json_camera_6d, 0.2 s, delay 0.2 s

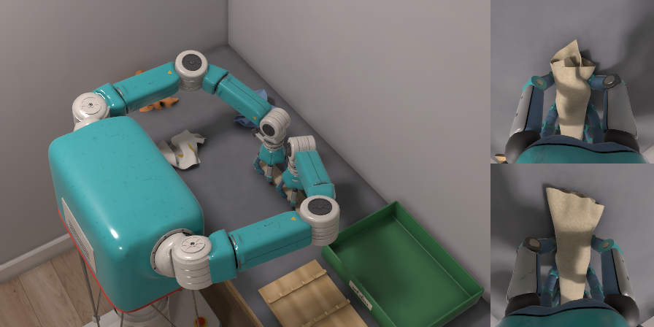R 146 98 1859, -5 66 75, -99 -14 6, 38, tips 0 -28 123, 24 0 123, 0 24 123, -28 0 123. L 78 28 1917, -3 67 74, 15 -73 67, 36, tips 0 27 123, 24 0 123, 0 -22 123, -27 0 123. Base. Camera 1484, 2 -65 -76
{"right": {"position": [0.146, 0.098, 1.859], "rotation": [-0.139, 0.742, -0.655, -0.989, -0.135, 0.056], "gripper": 0.038, "thumb": [0.000, -0.028, 0.123], "index": [0.024, 0.000, 0.123], "middle": [0.000, 0.024, 0.123], "ring": [-0.028, 0.000, 0.123]}, "left": {"position": [0.078, 0.028, 1.917], "rotation": [-0.988, -0.133, 0.076, 0.150, -0.731, 0.666], "gripper": 0.036, "thumb": [0.000, 0.027, 0.123], "index": [0.024, 0.000, 0.123], "middle": [0.000, -0.022, 0.123], "ring": [-0.027, 0.000, 0.123]}, "base": [0.000, 0.000, 0.000]}

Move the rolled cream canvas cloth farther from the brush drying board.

{"right": {"position": [0.147, 0.097, 1.856], "rotation": [-0.141, 0.741, -0.657, -0.989, -0.138, 0.056], "gripper": 0.024, "thumb": [0.000, -0.019, 0.120], "index": [0.011, 0.000, 0.118], "middle": [0.000, 0.011, 0.118], "ring": [-0.015, 0.000, 0.119]}, "left": {"position": [0.078, 0.024, 1.915], "rotation": [-0.988, -0.135, 0.077, 0.152, -0.731, 0.665], "gripper": 0.021, "thumb": [0.000, 0.018, 0.120], "index": [0.011, 0.000, 0.119], "middle": [0.000, -0.011, 0.119], "ring": [-0.014, 0.000, 0.119]}, "base": [0.000, 0.000, 0.000]}
